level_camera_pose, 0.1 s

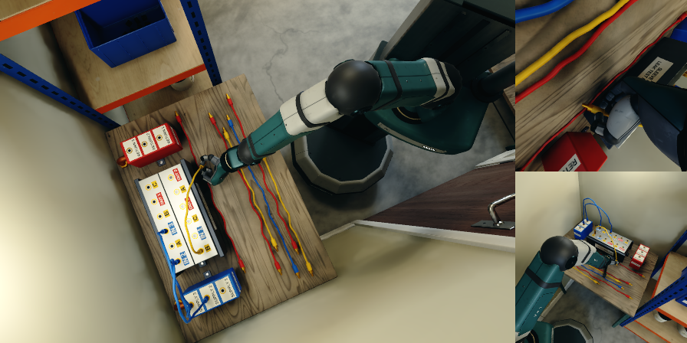R -201 996 140, -83 44 36, -11 49 -86, 0, tips 18 35 106, 19 57 108, 6 44 64. Base. Camera 1032, -1 99 12, 100 1 0
R450749285417544536489549414000t500500500i500500500m500500500 B500500500

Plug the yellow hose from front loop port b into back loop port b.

R452740285418544536487546412000t503520487i505481485m500501498
